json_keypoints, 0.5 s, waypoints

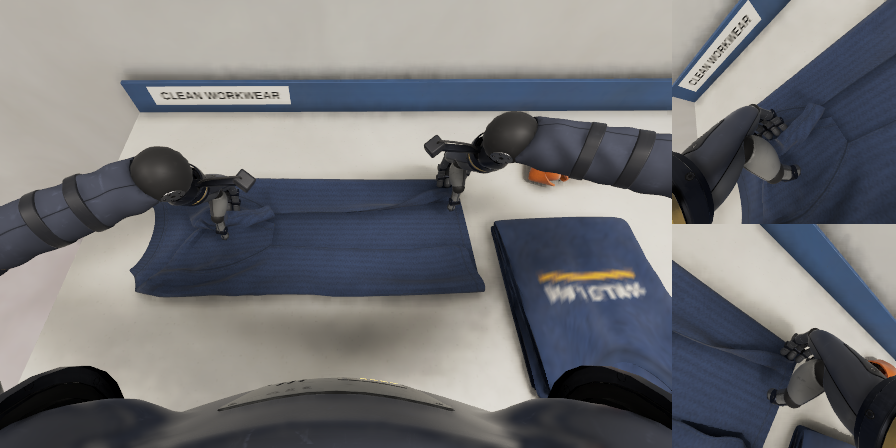R 503 -238 844, -24 0 -97, 97 0 -24, 59, tips 15 10 125, 21 84 125, 4 84 125, -12 85 122, -28 87 110. L 436 217 845, -23 0 -97, -97 0 23, 60, tips 15 -10 125, 21 -84 125, 4 -85 126, -13 -85 121, -28 -87 110. Base. Head 0 60. Camera 117 0 1386, 50 0 -87, 0 -100 0
{"right": {"points": [531.7, -238.3, 960.6, 464.5, -238.5, 853.5, 541.7, -238.4, 834.6], "thumb": [15.2, 9.6, 124.6], "index": [21.0, 83.8, 125.4], "middle": [3.8, 84.4, 125.5], "ring": [-12.4, 85.0, 121.9], "little": [-28.0, 86.6, 109.6]}, "left": {"points": [464.3, 216.8, 961.9, 397.3, 216.8, 854.6, 475.0, 216.6, 835.9], "thumb": [14.8, -9.6, 124.8], "index": [21.2, -84.4, 125.5], "middle": [3.8, -84.5, 125.5], "ring": [-12.5, -84.9, 121.5], "little": [-27.9, -87.1, 109.6]}, "base": [0.0, 0.0, 0.000], "head": [-0.001, 1.051]}

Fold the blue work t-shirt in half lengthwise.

{"right": {"points": [447.6, -239.1, 956.2, 380.7, -241.9, 848.9, 458.3, -238.8, 830.2], "thumb": [15.5, 9.7, 124.5], "index": [20.9, 83.9, 125.4], "middle": [3.8, 83.9, 125.6], "ring": [-12.4, 85.3, 121.9], "little": [-27.9, 86.6, 109.6]}, "left": {"points": [365.2, 229.5, 960.2, 297.6, 234.1, 853.3, 375.3, 228.7, 834.1], "thumb": [14.6, -9.3, 124.8], "index": [21.2, -84.5, 125.5], "middle": [3.8, -84.7, 125.6], "ring": [-12.5, -85.1, 121.5], "little": [-27.9, -87.0, 109.6]}}
